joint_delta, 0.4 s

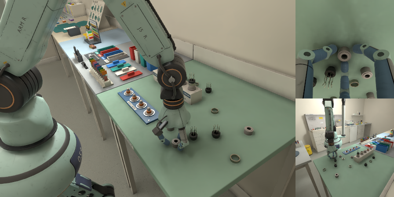R joints 14 27 118 4 27 -119, 400 -107 17, 1 0 -100, -20 98 0, 38, tips 0 -27 147, 23 13 147, -23 13 146. Torso joints 277. Base. Camera 259 -559 497, 13 83 -54, 97 -22 -11

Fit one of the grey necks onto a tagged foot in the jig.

R500500500500500500484t500509500i492495500m507497500
